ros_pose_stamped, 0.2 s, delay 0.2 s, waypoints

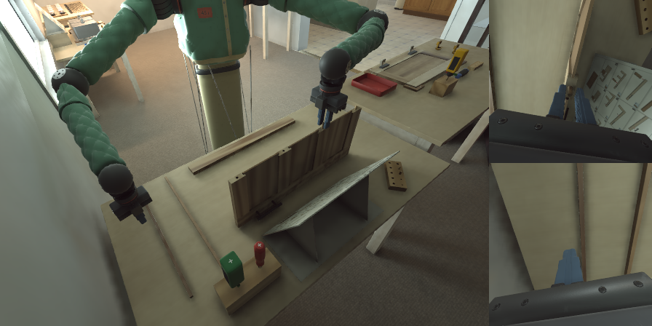R 886 -421 83, 0 0 -100, -49 87 0, 0. L 789 266 268, 0 0 -100, 92 39 0, 17. Base. Camera 1436 -133 782, -71 11 -69, 22 97 -7
right_pose: {position: {x: 0.8863, y: -0.4208, z: 0.0830}, orientation: {x: 0.256, y: -0.967, z: 0.000, w: 0.001}}
right_gripper: {position: 0.0000}
left_pose: {position: {x: 0.7890, y: 0.2658, z: 0.2681}, orientation: {x: 0.551, y: 0.834, z: 0.000, w: 0.000}}
left_gripper: {position: 0.0172}
base: {forward: 0.0000, left: 0.0000, turn_left: 0.000}

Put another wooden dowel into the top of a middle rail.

right_pose: {position: {x: 0.8859, y: -0.4205, z: 0.0833}, orientation: {x: 0.256, y: -0.967, z: -0.001, w: 0.001}}
left_pose: {position: {x: 0.7881, y: 0.2665, z: 0.2770}, orientation: {x: 0.548, y: 0.836, z: 0.002, w: 0.006}}
base: {forward: -0.0001, left: -0.0002, turn_left: 0.001}
